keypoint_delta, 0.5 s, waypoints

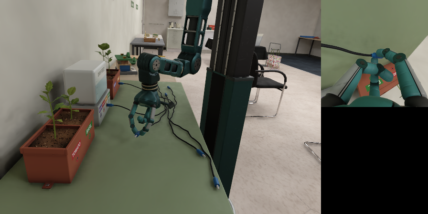R -55 382 719, -19 85 -49, -32 -53 -79, 22, tips 0 29 106, 12 7 153, -13 7 154. Base. Camera 434, 2 37 93, 100 -5 0

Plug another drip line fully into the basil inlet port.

R490485458444489519434503559t500500500i489493493m513492493 B500500500
